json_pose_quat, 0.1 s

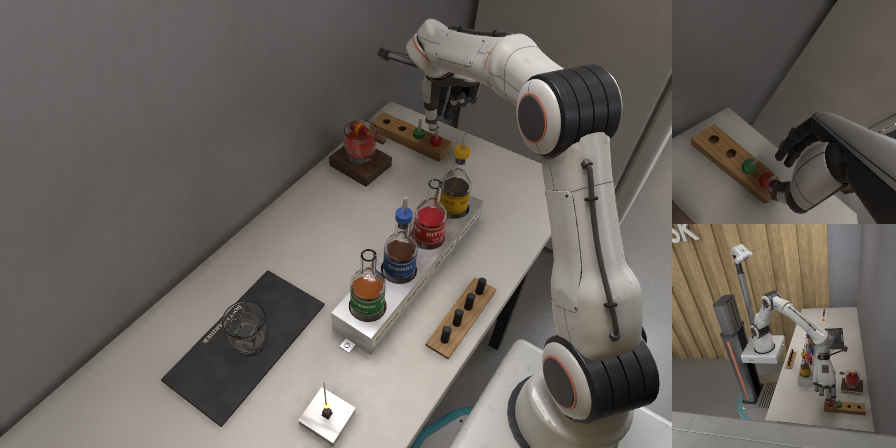R 587 -496 108, 0 0 -100, 9 -100 0, 34, tips 21 39 176, 33 94 178, 9 94 178, -14 57 94, -31 55 84. Base. Camera 118 483 916, 42 -52 -74, -79 -61 -3
{"arm": {"position": [0.587, -0.496, 0.108], "rotation": [0.000, 0.999, 0.047, -0.001], "gripper": 0.034, "thumb": [0.021, 0.039, 0.176], "index": [0.033, 0.094, 0.178], "middle": [0.009, 0.094, 0.178], "ring": [-0.014, 0.057, 0.094], "little": [-0.031, 0.055, 0.084]}, "base": [0.000, 0.000, 0.000]}

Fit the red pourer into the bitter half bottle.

{"arm": {"position": [0.587, -0.496, 0.097], "thumb": [0.022, 0.039, 0.176], "ring": [-0.014, 0.058, 0.093], "little": [-0.030, 0.055, 0.084]}}
